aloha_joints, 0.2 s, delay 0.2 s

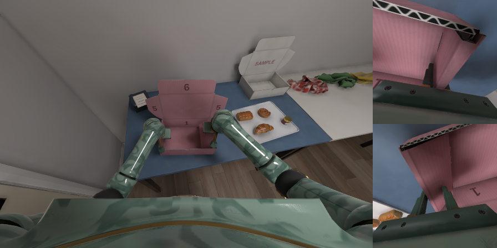R joints 25 19 -41 98 49 -102 75, 464 -131 74, 35 4 -94, 1 100 5, 37. L joints 13 2 -22 89 27 -96 53, 459 136 19, 33 1 -94, -3 100 0, 9. Torso joints 427. Base. Head 0 55. Camera 108 0 654, 57 0 -82, 0 -100 0
[0.235, 0.031, -0.382, 1.556, 0.469, -1.678, 0.924, 0.08, 0.434, 0.332, -0.723, 1.719, 0.848, -1.785, 1.311, 0.34, 0.427, 0.000, 0.000, 0.000, 0.000, 0.960]

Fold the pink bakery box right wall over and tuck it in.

[0.232, 0.041, -0.394, 1.539, 0.457, -1.633, 0.919, 0.00, 0.465, 0.242, -0.827, 1.541, 0.679, -1.822, 1.334, 0.33, 0.426, 0.000, 0.000, 0.000, -0.002, 0.961]
